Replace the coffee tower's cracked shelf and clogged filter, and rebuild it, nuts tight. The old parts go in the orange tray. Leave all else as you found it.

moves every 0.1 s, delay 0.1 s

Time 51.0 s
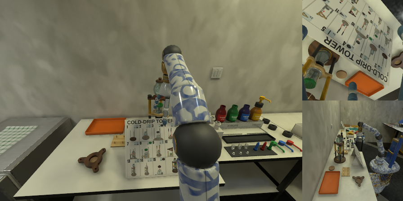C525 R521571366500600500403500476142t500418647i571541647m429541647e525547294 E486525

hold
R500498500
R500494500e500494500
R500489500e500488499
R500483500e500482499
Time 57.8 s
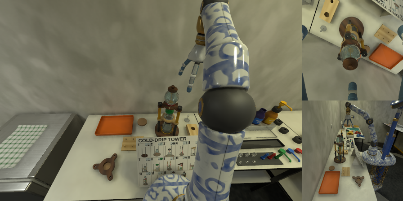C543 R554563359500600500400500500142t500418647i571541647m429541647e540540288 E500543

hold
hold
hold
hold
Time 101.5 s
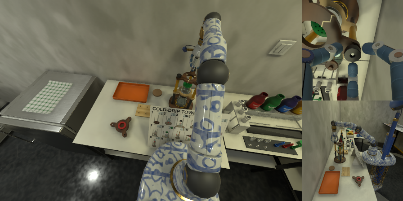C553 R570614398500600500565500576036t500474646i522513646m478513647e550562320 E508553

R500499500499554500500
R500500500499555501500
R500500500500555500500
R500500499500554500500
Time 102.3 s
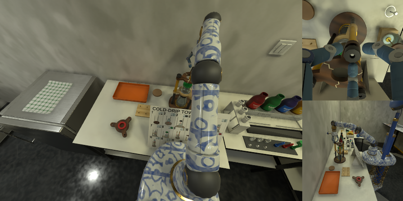C553 R570614398500600500575500433036t500473646i522513646m478513647e546563321 E508553

R500500500499541500500t500506500i496498500m505497500
R500499500500519500500t500506500i495497500m505497500e495502501
R500499499501490500500t500506500i495497500m501499500
R500500500501463500500t500501500i495497500
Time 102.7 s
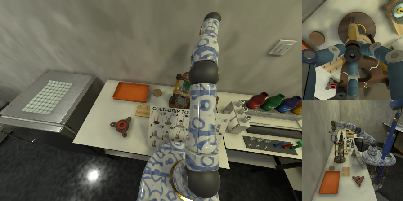C553 R570614398500600500527500404027t500479647i519511647m482511647e545565322 E508553

R501500500500448500500t500505498i495496498m506496497
R500500500500443500500t500510495i489492494m515492493
R499500500500442500500t500517491i483488488m522488488
R500499500501442500500t500519490i480486486m523487486
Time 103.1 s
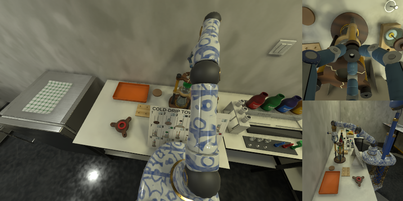C553 R570614398500600500580500440023t500480647i516511647m483510647e546564321 E508553

R500499500501442500500i481486487
R500499500500443500500t500518491
R500499500500443500500
R500499499501442500500m521487487
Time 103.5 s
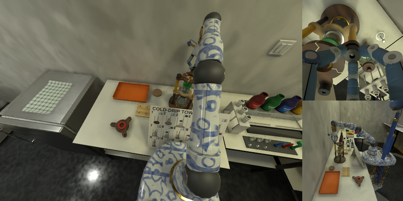C553 R570614398500600500598500519021t500481647i515510646m484510646e548563321 E508553

R500499499501443500500
R500498500500443500500
R500498500500443500500
R500499499501443500500
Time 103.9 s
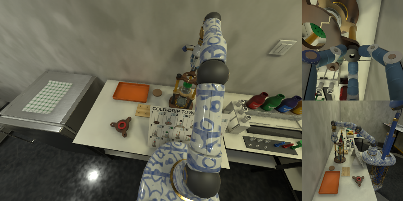C553 R570614398500600500560500580021t500481646i515510646m484510646e551563320 E508553

R500499499501442500500i482485487
R500498500500442500500
R501498500500442500500
R501498499501443500500
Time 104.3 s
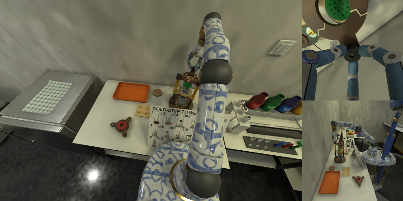C553 R570614398500600500470500596021t500481647i515510646m485510646e553562319 E508553

R500498499501443500500
R500498500501443499500m519486488
R500498500500442499500
R501498499500442500500
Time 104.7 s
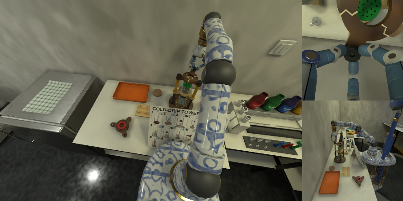C553 R570614398500600500410500543021t500481647i516510646m485510646e555562318 E508553

R501499500500443500500
R501498500501442500500
R501498500501442500500e502499499
R501498500500443500500
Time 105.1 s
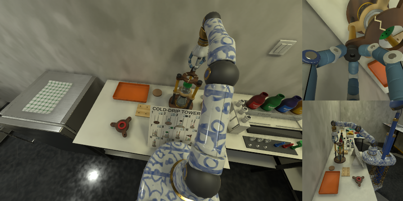C553 R570614398500600500404500471021t500481646i516510646m485510646e558562318 E508553

R501498500500458500500i481485487m519485488
R501498500500479500500
hold
hold
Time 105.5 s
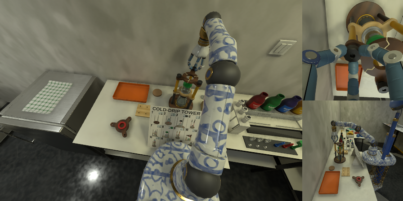C553 R570614398500600500445499417021t500481646i516510646m485510647e558562318 E508553

R500500500500500500500
hold
hold
hold
Ri481484487m519484487
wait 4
Rt500512495i487489493m513489493
R500499500500502500500t500503499i497497499m503497499
R500498501500510500500t500499500i501500500m499500500
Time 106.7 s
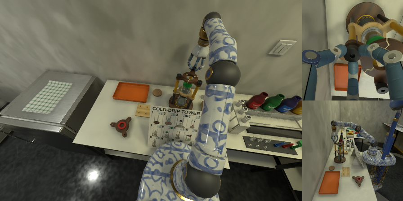C553 R570614398500600500447500415021t500481647i516510646m484510647e558562318 E508553

R500499501500529500500t500499500i501501500m499501500
R501499500500547500500t500498499i501501499m498500499
R501499499500556500500t500498499i501501499m498500499
R500500499500557500500t500494499i504503499m494501499
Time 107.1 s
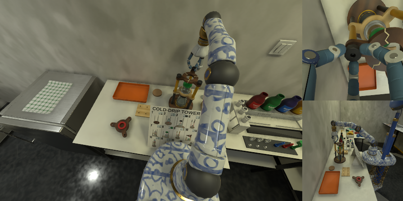C553 R570613398500600500419500442026t500479647i518511647m483512647e557562318 E508553

R500500500500557500500t500496500i504502500
R500500500500557500500m496501500
R500500500499557501500
R500500500499558501500
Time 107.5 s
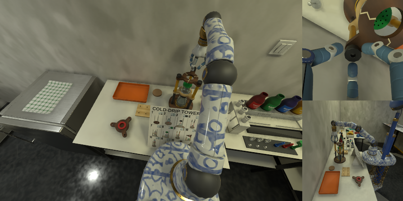C553 R570613398500600500402500521035t500474646i522513646m478513646e555561318 E508553

R500500500500557500500
R500500500500557500500
R500499499500557500500
R500500500499557500500
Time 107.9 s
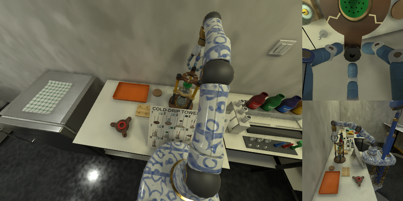C553 R570613398500600500450500587036t500474646i522513646m477513646e553562319 E508553

R500500500499557500500
R500500500500557501500
R500500500500557501500
R500499500500557500500
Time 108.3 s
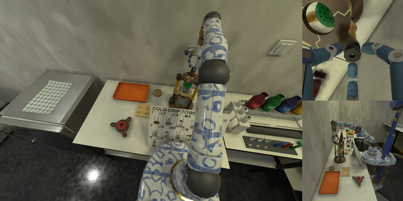C553 R570613398500600500520500598036t500474646i522513646m477513646e551562320 E508553

R500500500500557500500
R500500499500557500500
R501499499500558500500
R500500500499557500500
